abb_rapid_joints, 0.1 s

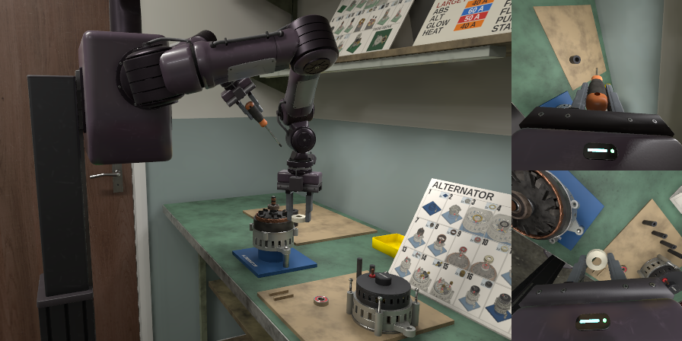R joints 104 20 -122 98 -62 10 121, 470 -80 176, 0 0 -100, 70 -71 0, 39. L joints 145 76 -121 125 -74 -7 27, 513 312 437, 64 0 -77, 72 -34 60, 31. Torso joints 889. Base. Camera -87 -1055 494, 40 90 -17, 91 -40 0
T_ROB_R: MoveAbsJ [104.3,20.0,-122.0,97.5,-61.7,9.8,121.5], vmax, fine, tool0;
T_ROB_R: g_MoveTo 38.8;
T_ROB_L: MoveAbsJ [144.6,75.6,-121.1,125.0,-73.8,-6.8,27.3], vmax, fine, tool0;
T_ROB_L: g_MoveTo 31.5;
Set_torso [888.6];
Set_base [0.0,0.0,0.0];

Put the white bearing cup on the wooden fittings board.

T_ROB_R: MoveAbsJ [100.9,24.4,-125.6,97.0,-58.2,6.1,116.5], vmax, fine, tool0;
T_ROB_R: g_MoveTo 0.6;
T_ROB_L: MoveAbsJ [144.6,75.6,-121.1,125.0,-73.8,-6.9,27.3], vmax, fine, tool0;
T_ROB_L: g_MoveTo 23.2;
Set_base [0.0,0.1,0.0];
